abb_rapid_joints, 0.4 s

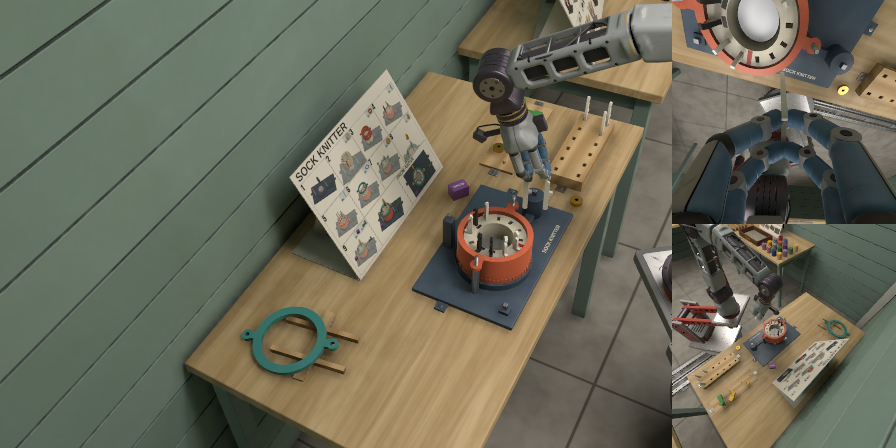R joints 25 9 108 -3 84 83, 640 -167 255, -35 11 -93, -29 -96 0, 0, tips 19 -7 146, 18 9 146, -18 4 145, -18 -6 146. Torso joints 312. Camera 1029 940 1335, 2 -69 -72, -99 8 -10
MoveAbsJ [24.9,9.3,107.9,-2.9,84.4,83.1], vmax, fine, tool0;
g_MoveTo 0.0;
Set_thumb [18.9,-6.9,145.9];
Set_index [18.4,8.5,146.5];
Set_middle [-18.4,4.3,145.4];
Set_ring [-18.4,-5.7,145.6];
Set_torso [312.1];

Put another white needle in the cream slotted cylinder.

MoveAbsJ [19.7,10.4,105.0,0.5,87.2,91.0], vmax, fine, tool0;
Set_thumb [18.8,16.1,132.9];
Set_index [18.4,-25.5,124.0];
Set_middle [-18.4,-26.2,124.6];
Set_ring [-18.4,25.0,124.3];
